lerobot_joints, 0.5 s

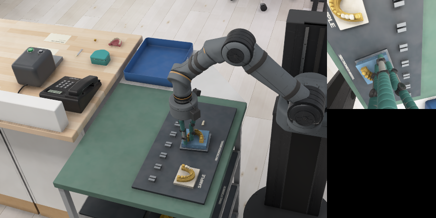R joints 2 88 42 93 -15 53 -132, 212 -411 60, -1 1 -100, 47 -88 -1, 20. Torso joints 776. Base. Camera 1315 -8 1255, -69 -30 -66, -33 94 -9
{"j1.pos": 2.1, "j2.pos": 88.3, "j3.pos": 41.7, "j4.pos": 93.1, "j5.pos": -14.7, "j6.pos": 53.2, "j7.pos": -132.0, "grip.pos": 15, "t1.pos": 776.5, "forward.pos": 0.0, "left.pos": 0.0, "turn_left.pos": 0.0}

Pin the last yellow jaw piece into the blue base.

{"j1.pos": 1.5, "j2.pos": 88.9, "j3.pos": 42.0, "j4.pos": 92.8, "j5.pos": -14.8, "j6.pos": 53.2, "j7.pos": -131.9, "grip.pos": 27, "t1.pos": 775.8, "forward.pos": -0.1, "left.pos": 0.0, "turn_left.pos": 0.0}
